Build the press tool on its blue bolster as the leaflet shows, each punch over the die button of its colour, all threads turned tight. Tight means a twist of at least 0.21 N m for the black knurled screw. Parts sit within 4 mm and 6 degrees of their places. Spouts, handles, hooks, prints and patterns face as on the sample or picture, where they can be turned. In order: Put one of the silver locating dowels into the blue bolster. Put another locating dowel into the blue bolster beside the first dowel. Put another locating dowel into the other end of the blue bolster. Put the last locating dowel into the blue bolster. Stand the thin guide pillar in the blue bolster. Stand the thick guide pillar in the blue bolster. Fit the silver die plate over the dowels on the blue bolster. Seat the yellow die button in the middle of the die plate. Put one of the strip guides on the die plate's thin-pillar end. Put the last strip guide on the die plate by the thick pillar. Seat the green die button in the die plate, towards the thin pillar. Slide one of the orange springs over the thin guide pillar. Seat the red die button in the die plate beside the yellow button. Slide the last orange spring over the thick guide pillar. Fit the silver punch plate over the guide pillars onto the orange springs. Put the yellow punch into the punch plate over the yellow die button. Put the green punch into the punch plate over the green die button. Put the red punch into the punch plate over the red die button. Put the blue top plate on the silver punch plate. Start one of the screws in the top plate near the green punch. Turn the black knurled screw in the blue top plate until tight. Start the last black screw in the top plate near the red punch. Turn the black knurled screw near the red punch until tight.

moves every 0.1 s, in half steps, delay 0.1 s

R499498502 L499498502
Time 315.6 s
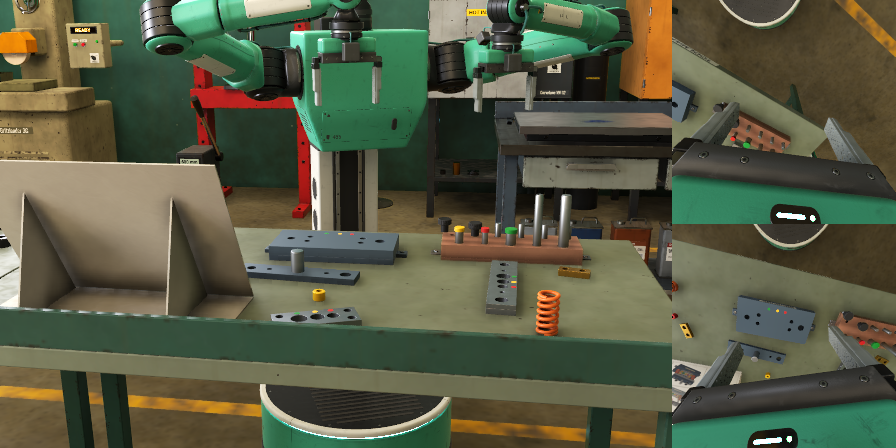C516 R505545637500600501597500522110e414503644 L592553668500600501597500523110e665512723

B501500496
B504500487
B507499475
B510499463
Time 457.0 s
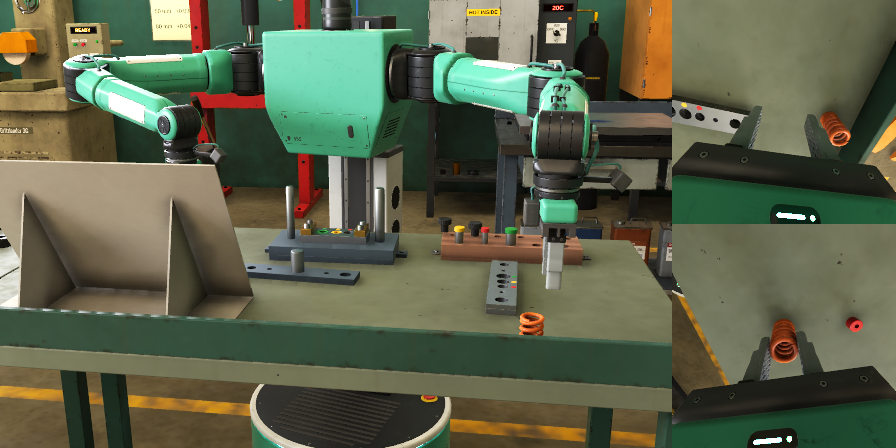C516 R417609642500600500484500401032e351534704 L580598516500600500483500401055e603537607

R519454495
R539442490
R559438483e532464446
R575440475
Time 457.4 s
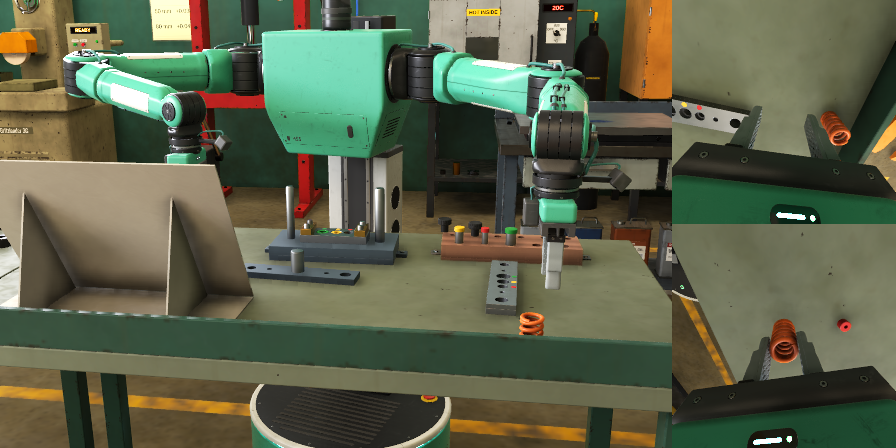C516 R421600640500600500484500401032e352530701 L580598516500600500483500401055e603537607

R582440473
R581440475
R581440475
R581440475
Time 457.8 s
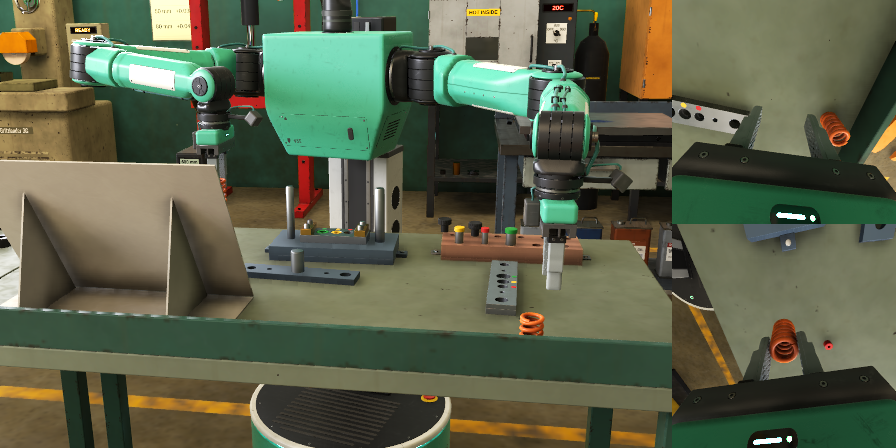C516 R439587634500600500483500401032e363523686 L580598516500600500483500401055e603538607

R583440476
R583440476e566464445
R582444473e572464447
R581452475e571472452
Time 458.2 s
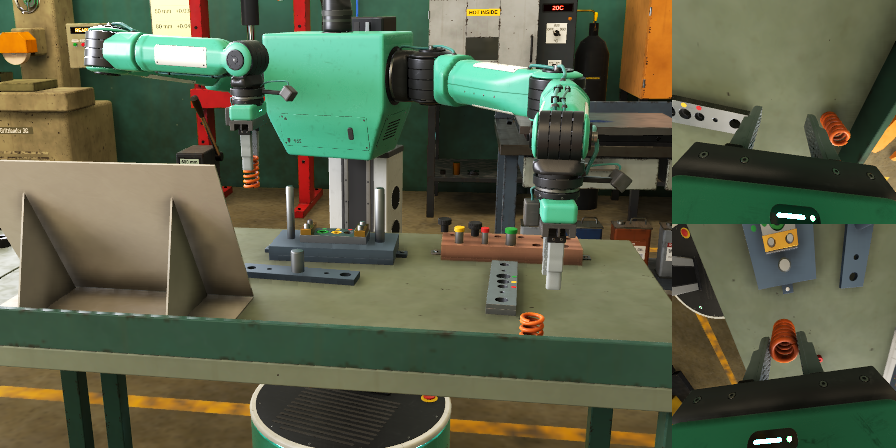C516 R457574627500600500483500401032e377515673 L580598516500600500483500401055e603537607

R570466479
R556482483
R533500490
R512512497
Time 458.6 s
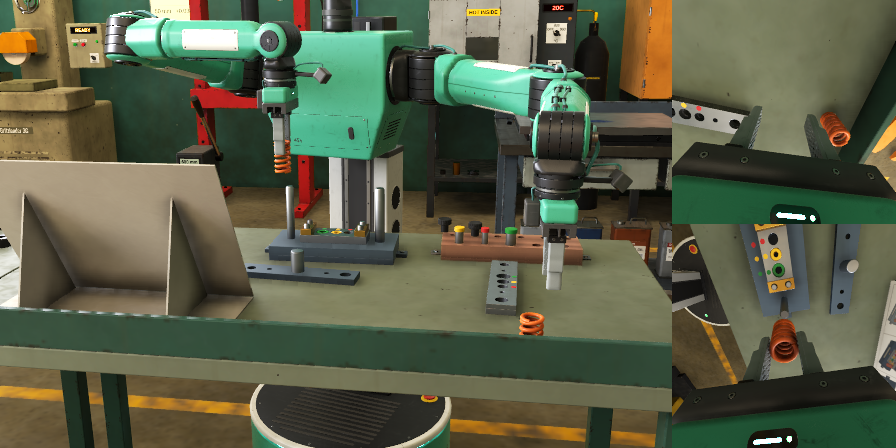C516 R473567621500600500483500401032e390510664 L580598516500600500483500401055e603537607

R503510502
hold
hold
hold
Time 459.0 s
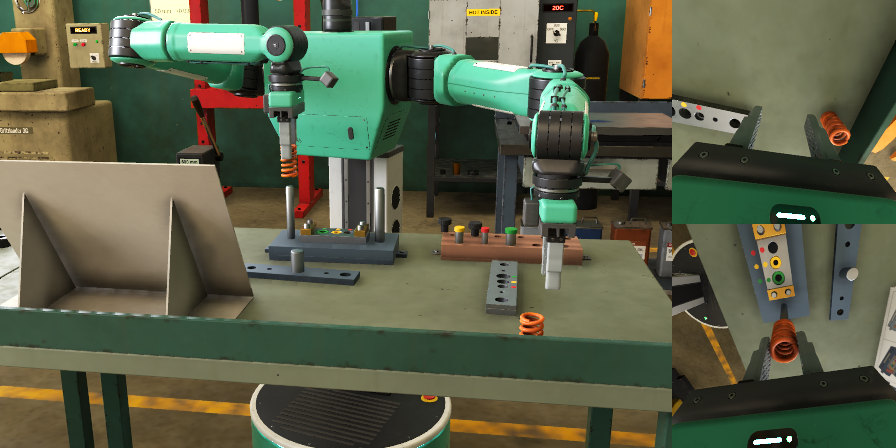C516 R475569621500600499483499401032e392511662 L580598516500600500483500401055e603537607

R499506502
R499516502
R498520503
R498520503
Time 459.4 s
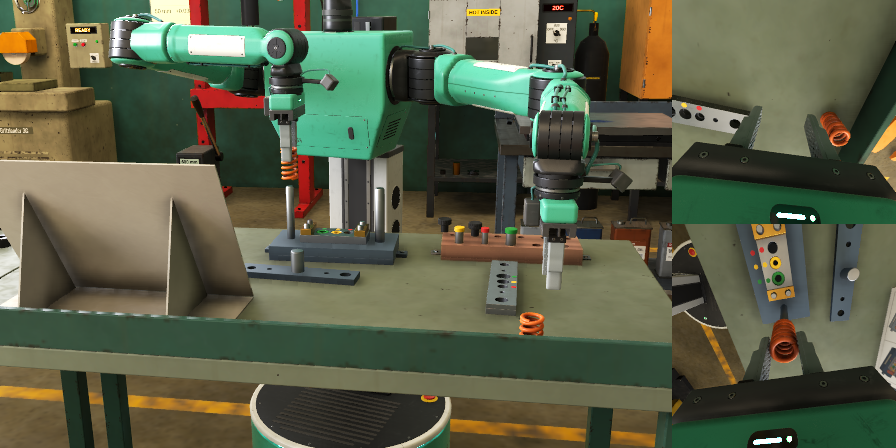C516 R475571621500600499483499401032e392512662 L580598516500600500483500401055e603537607

R499516502
R499510502
R499504502
hold
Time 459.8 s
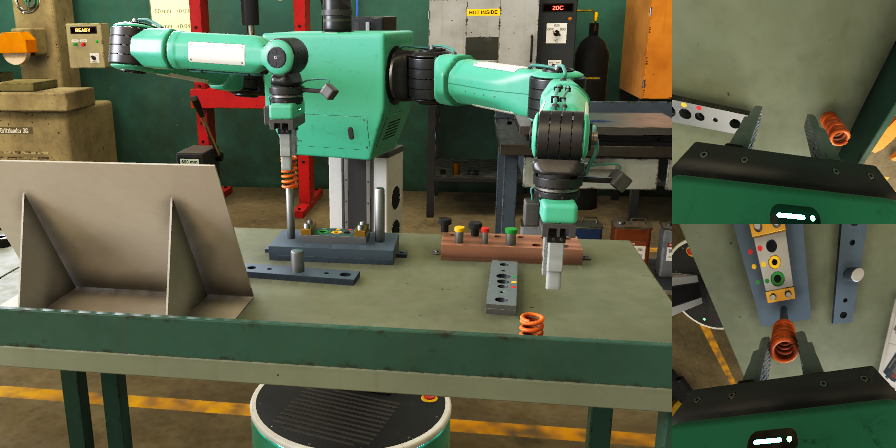C516 R475575620500600499484499401032e392514662 L580598516500600500483500401055e603537607

R499498504
hold
hold
hold
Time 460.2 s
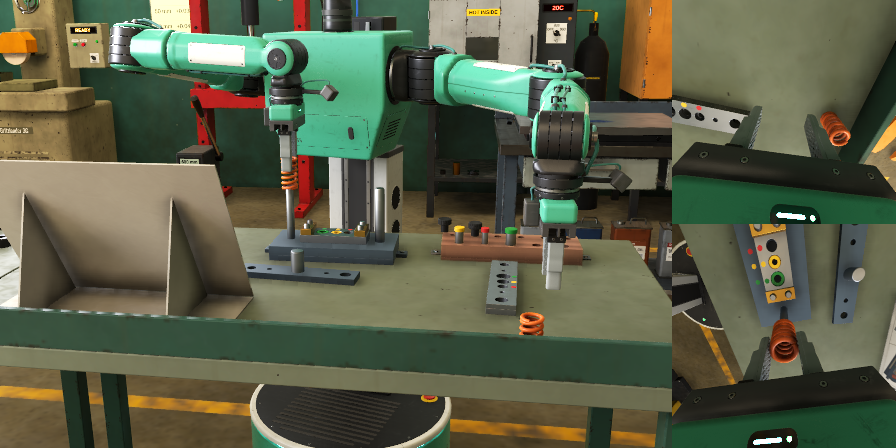C516 R475575621500600499483499401032e392515662 L580598516500600500483500401055e603537607

R499512502
R499528502
R499544502
R500558503
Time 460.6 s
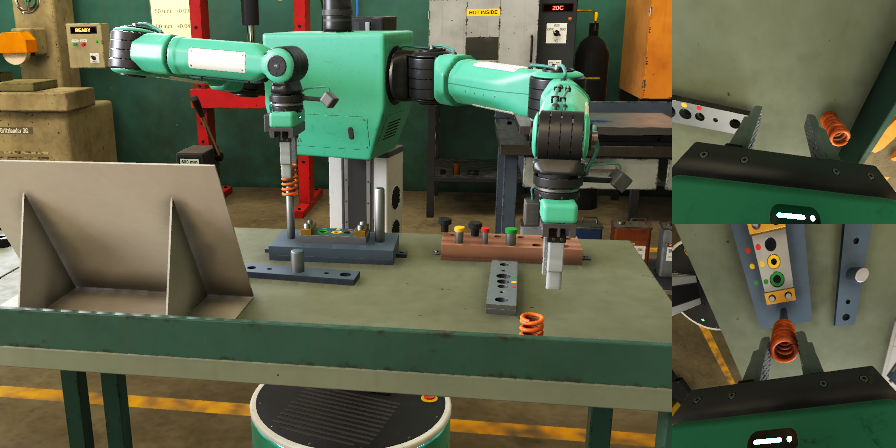C516 R475580620500600499483499401032e392516661 L580598516500600500483500401055e603537607

R499564504
R498564503
R499558502
R500550503
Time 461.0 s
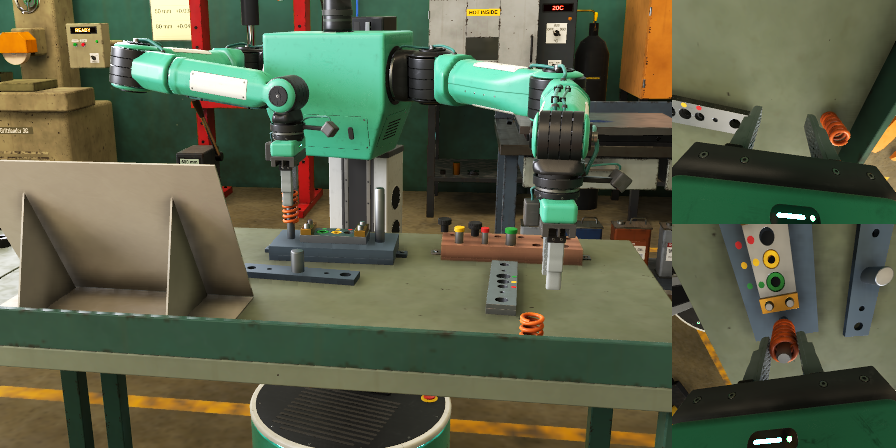C516 R475594621500600500484500401032e392524660 L580598516500600500483500401055e603537607

R500536503
R499520502
R498508503
hold
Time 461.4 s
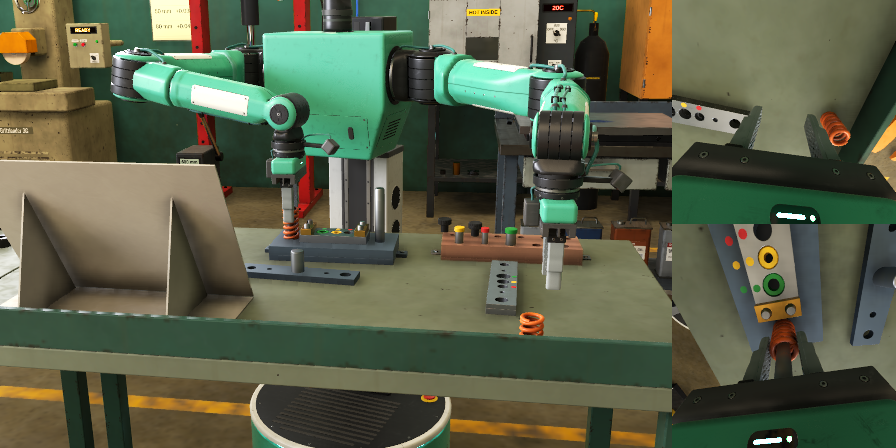C516 R475601621500600500484500401032e392529659 L580598516500600500483500401055e603537607

hold
R498502503501500498510
R499502504501500498509
hold
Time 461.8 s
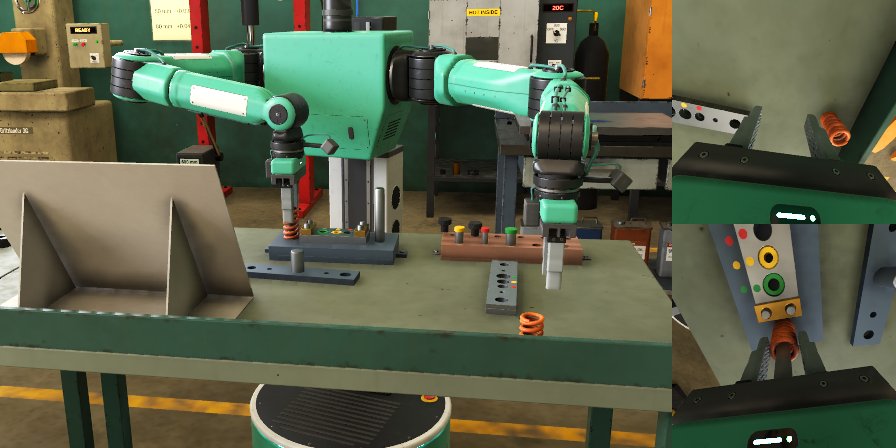C516 R475602621501600500484500401042e392529659 L580598516500600500483500401055e603537607

R499498502
hold
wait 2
R500486503 L486496504
R500468503 L469496504
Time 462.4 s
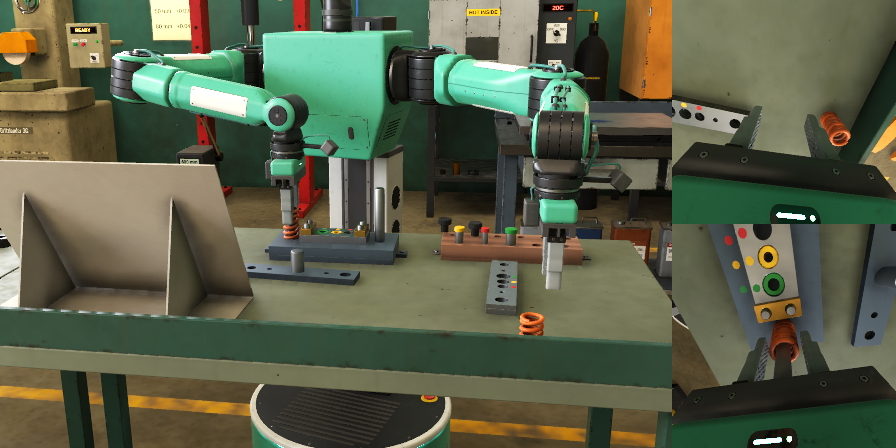C516 R475602621501600500484500401041e392530659 L580598516500600500483500401055e603537607

R498442503e500464503 L445494502
R496424505 L424492504
R495420503 L406490503e453494479
R489432504 L396490503
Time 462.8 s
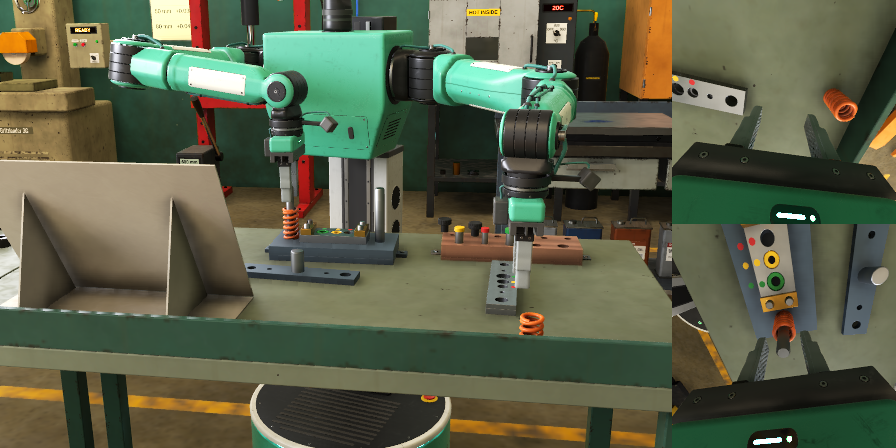C516 R475588621501600500484500401041e391523660 L566597516500600500483500401055e599537605

R469456501 L394488503
R446482501 L394490503
R419498500 L394490503
R400506501 L394490503e425498479
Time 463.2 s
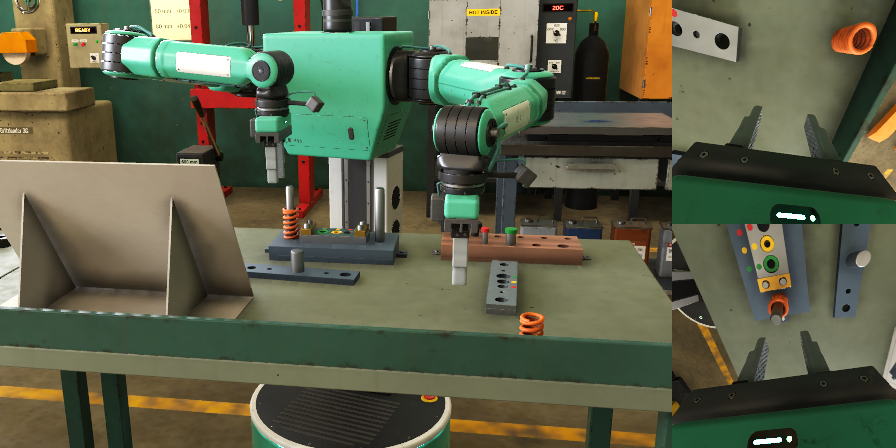C516 R466580620501600500484500401041e386518664 L543596516501600500483500401055e588537600

R395510501 L394490503e418492479
R395512501 L399490502
R393512500e441512556 L415494502
R394510498e446506556 L435498502
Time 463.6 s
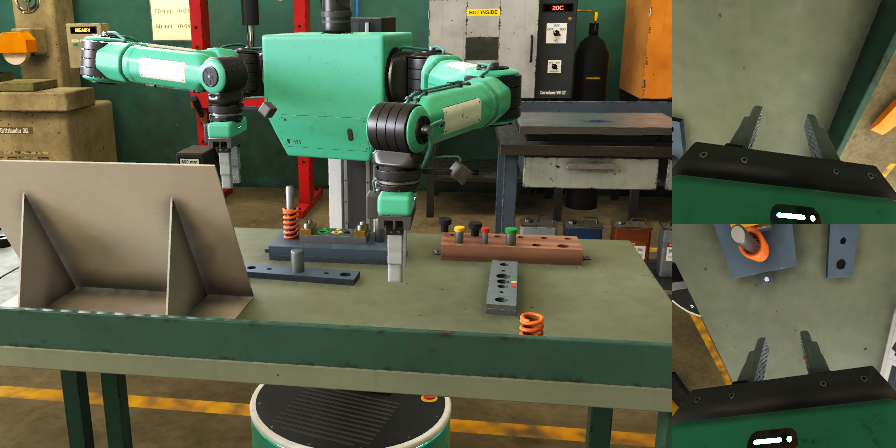C516 R443583620501600500484500401041e372521676 L520594516501600500483500401055e572535596

R396512500e452510554 L461508505
R395512501 L482514504
R396510500 L496508502
R394510498 L500500503
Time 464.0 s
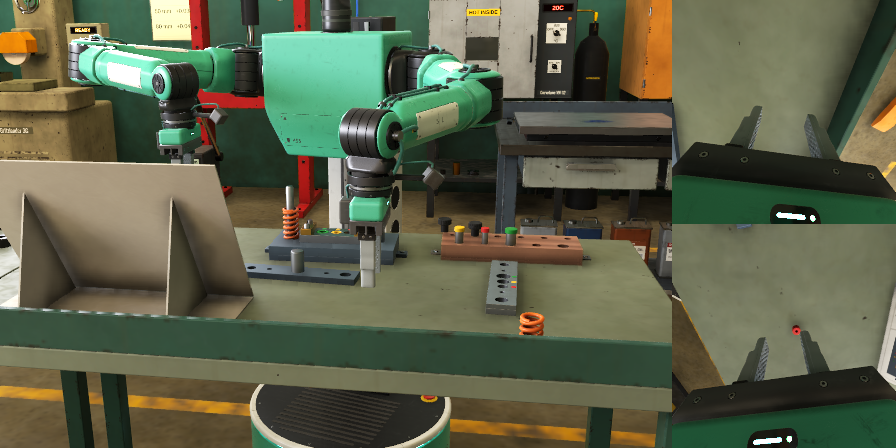C516 R419586620501600500484500401041e360523689 L512597516501600500483500401055e564536595

R394510498 L502498504
R393510500
R396512500e478504541
R396512500e483504535
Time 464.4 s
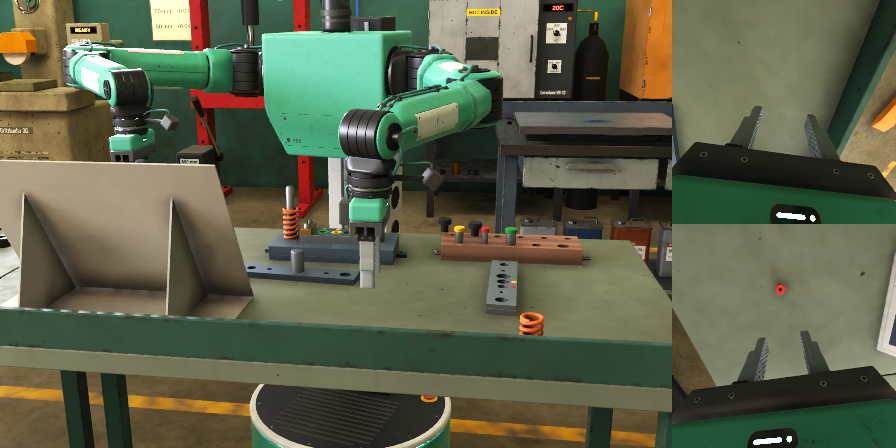C516 R396589619501600500484500401041e353526700 L512597516501600500483500401055e564536595

R396510500
R396510500
R394510498
R394510498
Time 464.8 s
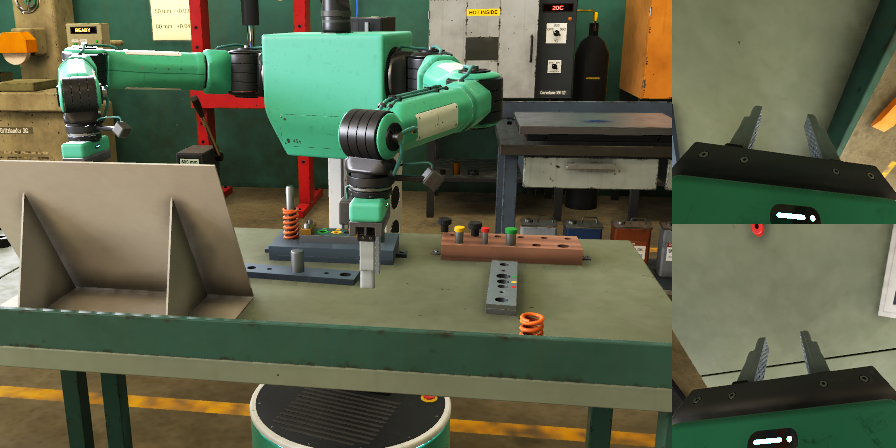C516 R372592619501600500484501401041e349527708 L512597516500600500483500401055e564537595

R396510500
R400510498
R413510498
R432512500e503504492
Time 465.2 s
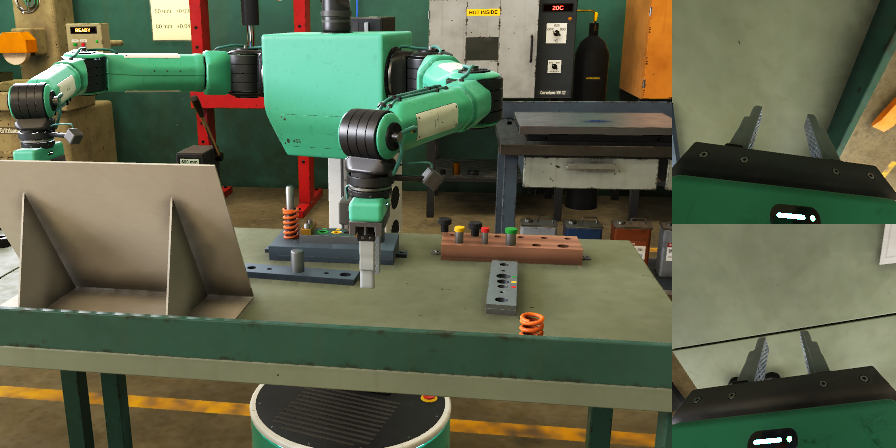C516 R349595618501600501484501401041e348530711 L512597516501600500483500401055e564536595

R459516501
R483518502
R496512502
hold
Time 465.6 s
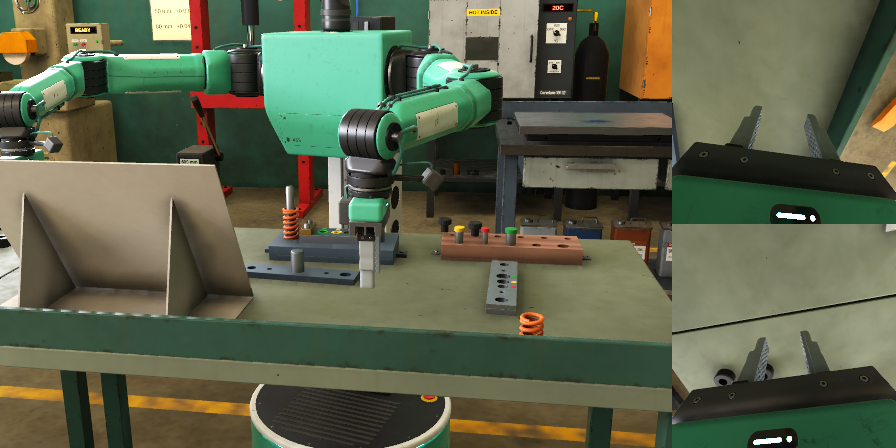C516 R341599618501600501484501401041e348531711 L512597516501600500483500401055e564536595

hold
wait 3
R503496502
L503498502
hold
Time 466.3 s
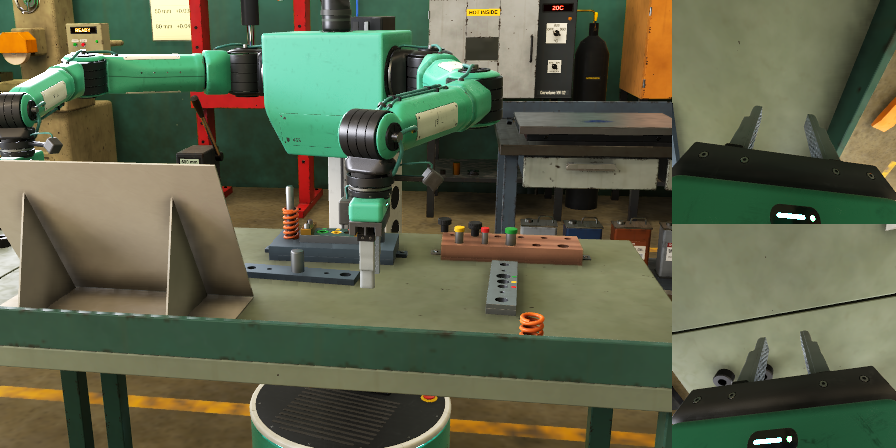C516 R341598618501600500484500401041e348531711 L512597516501600500483500401055e564536595

R502498501
hold
hold
B499505498
B496515496
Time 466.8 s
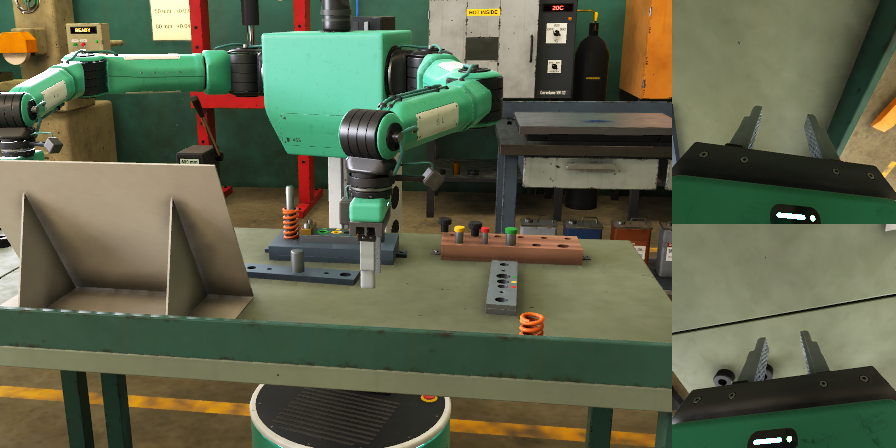C516 R341598618501600500484500401041e348531711 L513597516501600500483500401055e564536595

B494526494
B492536491
B490545489
B488552487
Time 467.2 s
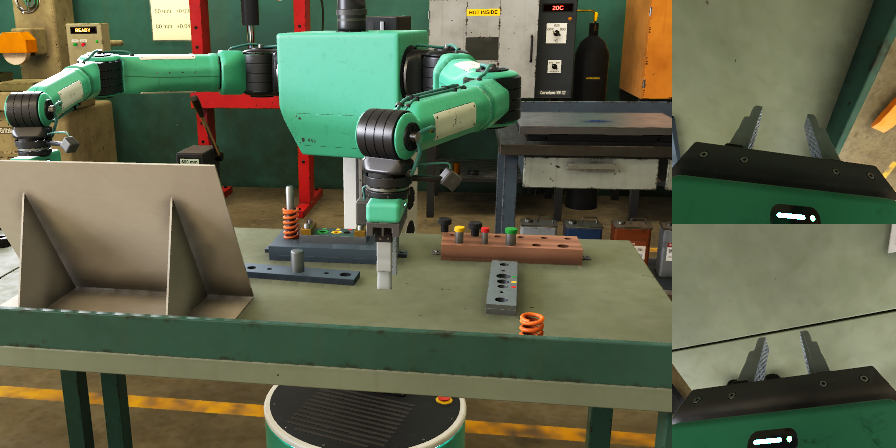C516 R351598619501600500481500402041e358531712 L520597513501600500481500402055e572536592

B487557486
B486560485
B486562484
B486563484
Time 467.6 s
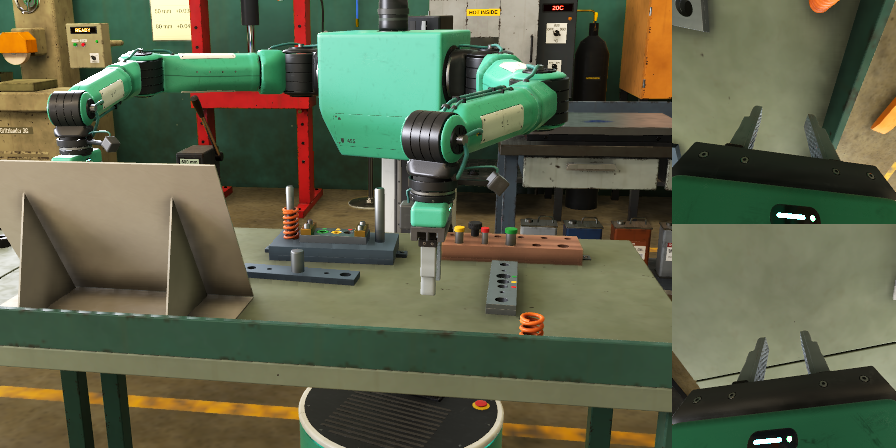C516 R372598621501600500477500403041e382531713 L536597507501600500476500403055e590536584

B486562485
B487559486
B488554487
B489547488
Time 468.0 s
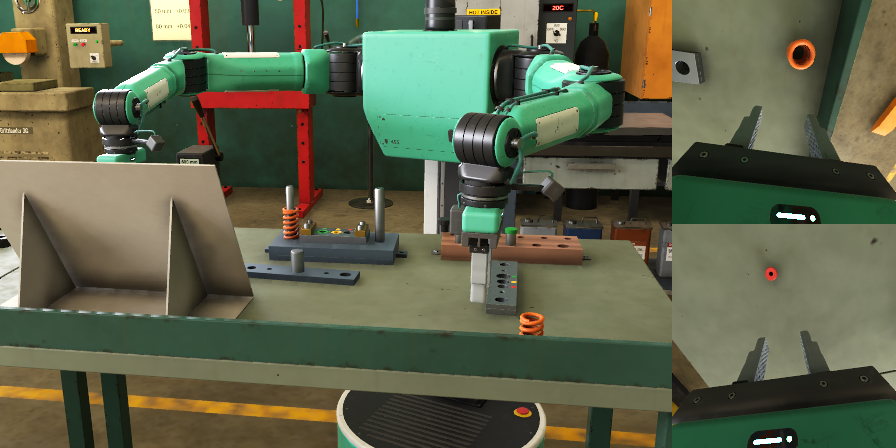C516 R394598621500600500472500404041e408532712 L553597500500600500472500404055e610536574

B491538490
L498496506500500500500 B494529493
B496519495
L498498503 B498509498
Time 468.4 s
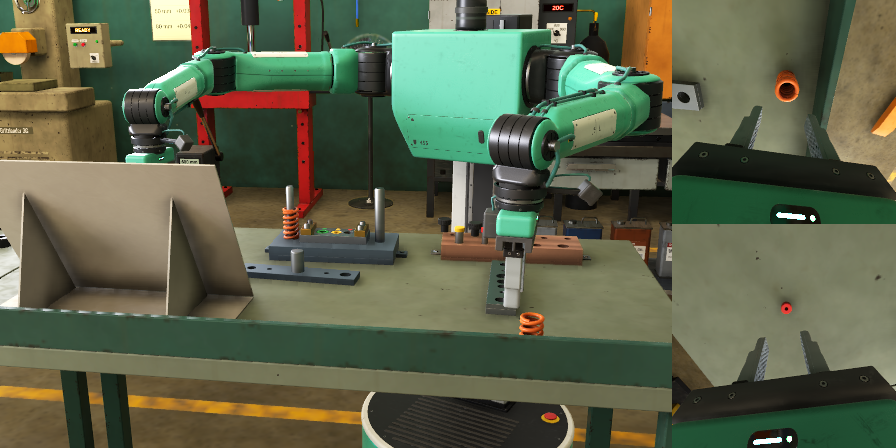C516 R407598621500600500470500405041e425532711 L562597495500600500469500405055e623536567

hold
hold
hold
hold
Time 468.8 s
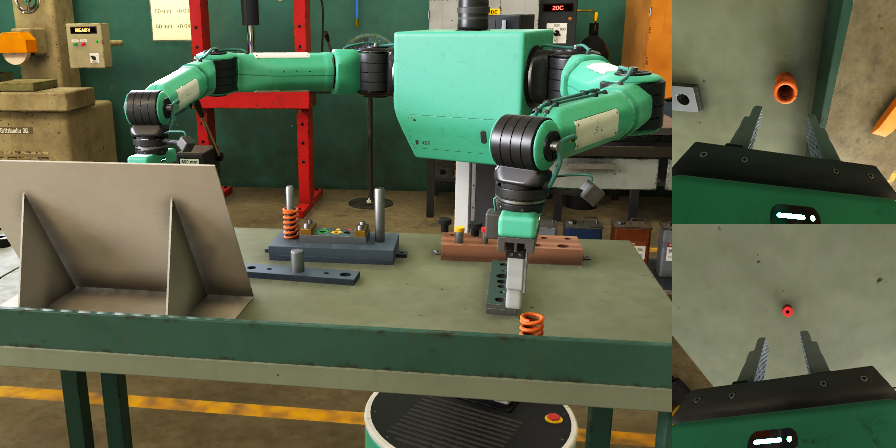C516 R407599621501600500470500405041e427532711 L562597495500600500469500405055e624536566

hold
R507508498500496500500
R511520493500490500493
R517538488499484502500
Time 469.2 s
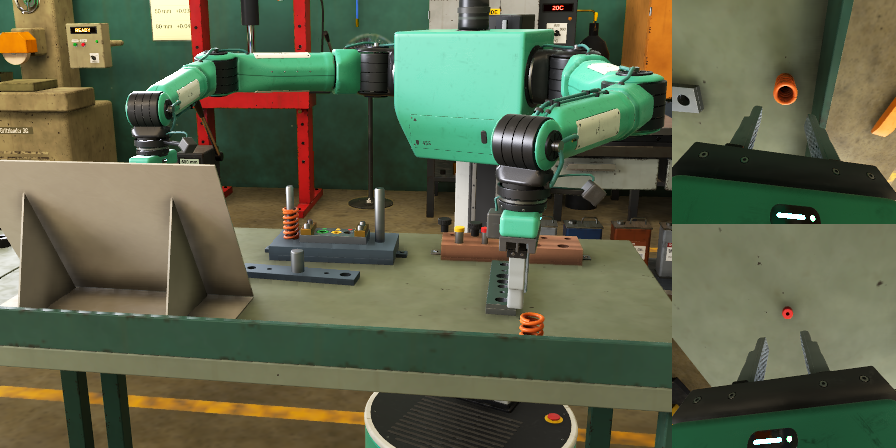C516 R408600620501600500472500404041e427532711 L563597495500600500469500405055e625536566

R522548484499480502500
R519542489500486500500
R508528496500494500500
R503514500
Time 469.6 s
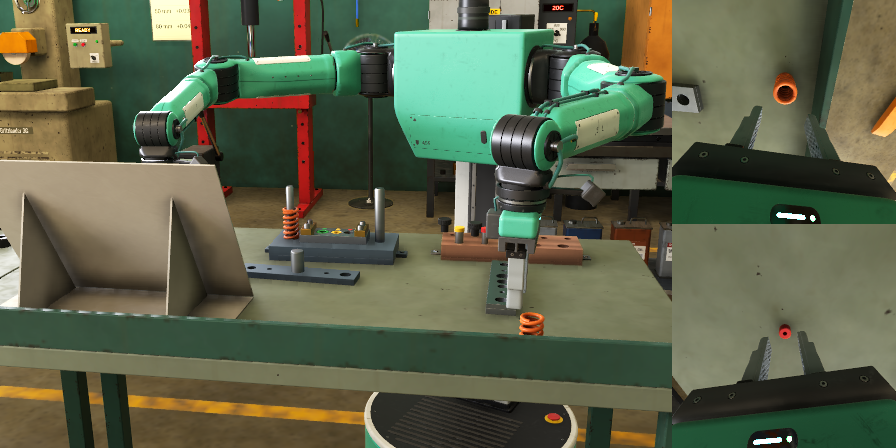C516 R411609617500600500483500401034e428536708 L563597495500600500469500405055e624536566

hold
hold
hold
R498512503
R495526503
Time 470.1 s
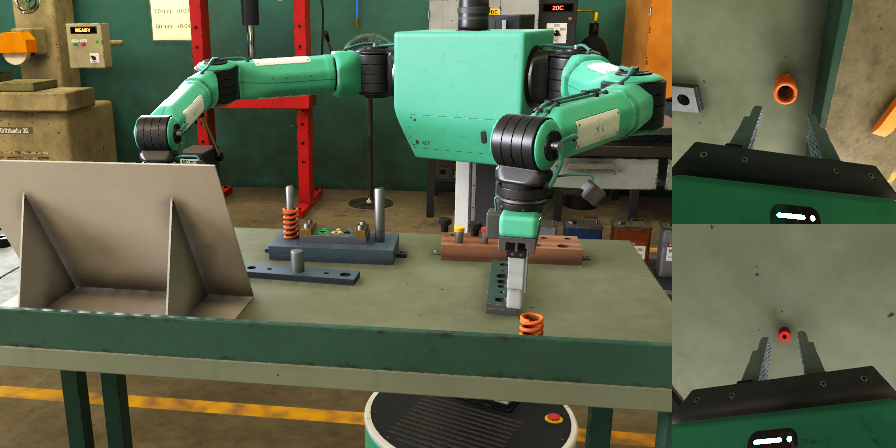C516 R412611617500600500483500401034e428537707 L563597495500600500469500405055e625536566

R498530503
R500526500
R502516501
hold
